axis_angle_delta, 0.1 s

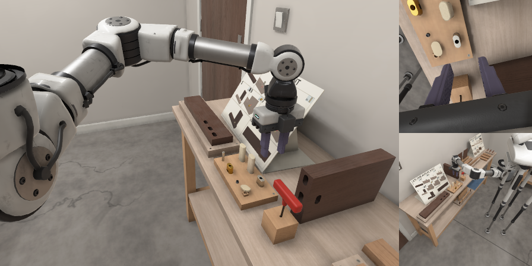R 752 -69 146, 1 -1 -100, 90 -43 1, 38. Base. Camera 274 -323 507, 57 64 -52, 74 -67 -2

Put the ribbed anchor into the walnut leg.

position: 0.0 0.1 -0.5; rotation: -0.58 -0.70 -0.42 0.1
